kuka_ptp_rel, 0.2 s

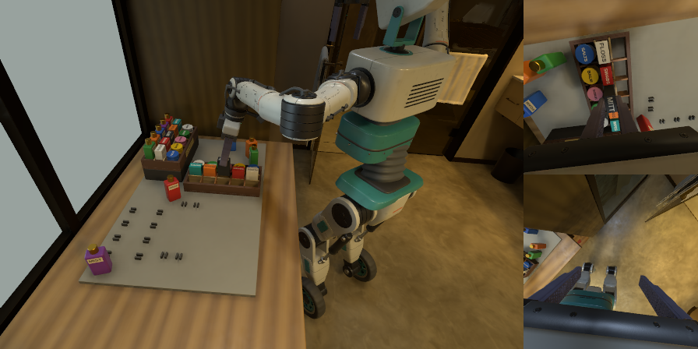R joints 152 20 -113 86 -34 99 -122, 362 -87 442, 0 0 -100, 0 -100 0, 128. L joints 75 122 -83 131 82 -75 -114, 237 528 118, 13 16 -98, -81 59 -1, 24. Torso joints 354. Base. Camera -470 880 664, 64 -47 -61, -55 -83 6

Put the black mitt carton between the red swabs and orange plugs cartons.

R: PTP_REL {A1 0.05, A2 0.04, A3 0.01, A4 0.07, A5 0.01, A6 -0.01, A7 0.03}
L: PTP_REL {A1 -0.52, A2 -0.22, A3 -1.45, A4 0.05, A5 -1.22, A6 1.54, A7 0.57}
L: GRIP(22.4)
